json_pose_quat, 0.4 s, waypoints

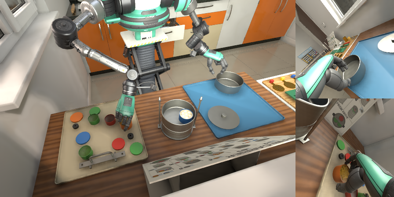R 526 -291 35, -9 -28 -96, 93 -36 2, 45, tips 15 6 125, 15 88 126, 6 43 74, -10 40 66, -21 39 59. L 428 279 90, 24 24 -94, -67 -66 -34, 29, tips 15 -25 125, 23 -69 126, 7 -69 125, -10 -40 66, -22 -39 59. Base. Camera 987 -325 624, -68 22 -70, 35 94 -5
{"right": {"position": [0.526, -0.291, 0.035], "rotation": [0.092, 0.817, 0.558, -0.118], "gripper": 0.045, "thumb": [0.015, 0.006, 0.125], "index": [0.015, 0.088, 0.126], "middle": [0.006, 0.043, 0.074], "ring": [-0.010, 0.040, 0.066], "little": [-0.021, 0.039, 0.059]}, "left": {"position": [0.428, 0.279, 0.090], "rotation": [0.158, -0.909, 0.380, -0.068], "gripper": 0.029, "thumb": [0.015, -0.025, 0.125], "index": [0.023, -0.069, 0.126], "middle": [0.007, -0.069, 0.125], "ring": [-0.010, -0.040, 0.066], "little": [-0.022, -0.039, 0.059]}, "base": [0.000, 0.000, 0.000]}

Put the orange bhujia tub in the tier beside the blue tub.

{"right": {"position": [0.526, -0.294, 0.035], "rotation": [0.093, 0.816, 0.558, -0.117], "gripper": 0.040, "thumb": [0.015, 0.009, 0.125], "index": [0.015, 0.084, 0.126]}, "left": {"middle": [0.006, -0.069, 0.125], "little": [-0.021, -0.039, 0.059]}}
